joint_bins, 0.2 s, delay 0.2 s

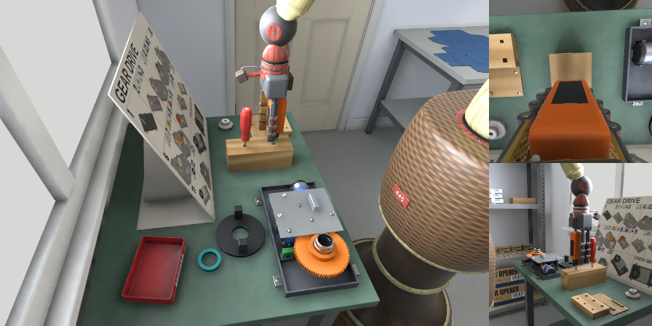R joints 29 20 34 98 1 28 153, 483 -249 117, 0 1 -100, 4 100 1, 44. Torso joints 259. Base. Camera 685 394 617, -15 -71 -69, -98 19 2

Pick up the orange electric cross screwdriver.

128 123 127 131 128 131 128 102 128 128 128 128
